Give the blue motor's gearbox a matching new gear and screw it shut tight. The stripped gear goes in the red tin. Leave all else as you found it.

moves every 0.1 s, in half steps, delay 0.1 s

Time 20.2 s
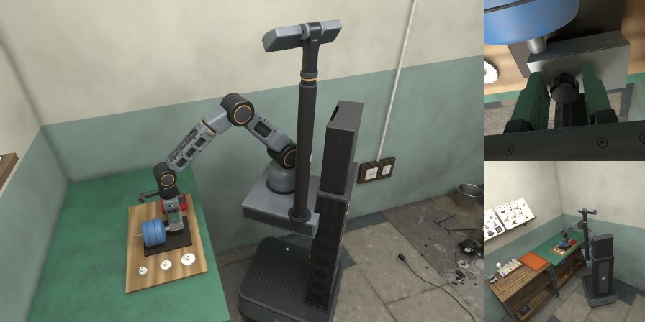C535 R425711466500600500476500597036e490617499

R501500501500570500500
R500500500499594499500
R500500500499608499500
R499502501500614497500
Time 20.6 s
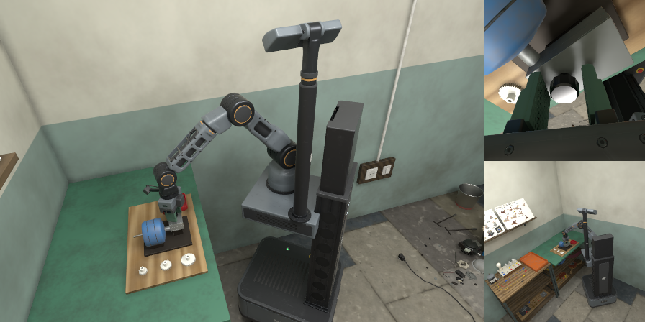C535 R425711466500600500539500592036e490617499

R500500500501614499500
R499500501500612500500
R501500501500614500500
R501500501500614500500
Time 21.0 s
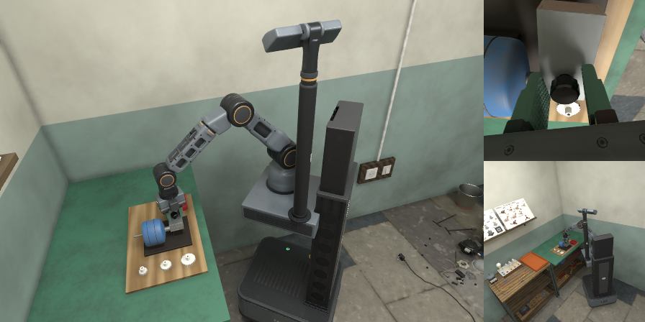C535 R425712466500600500590500543036e490618499

R500500500500614500500
R500500500500612500500
R500500500499612499500
R500500500499614499500
